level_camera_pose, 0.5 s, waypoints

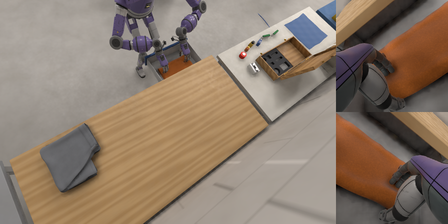R 101 1155 785, 2 100 -3, 56 -4 -83, 58, tips 15 10 124, 21 83 126, 4 84 125, -12 84 122. L 271 1154 900, 2 100 -3, -56 4 83, 57, tips 15 -10 124, 21 -82 126, 4 -83 125, -12 -84 121. Base. Camera 1868, 11 94 31, 99 -12 0
R525789446502600497556496417058t500500500i500500500m500500500r500500500 L568789475502600497444504583057t500500500i500500500m500500500r500500500 B500500500

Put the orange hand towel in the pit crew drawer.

R525785446502600497556496417057t500499500i500498500m500499500r500501500 L568785475502600496445505583057m500501500
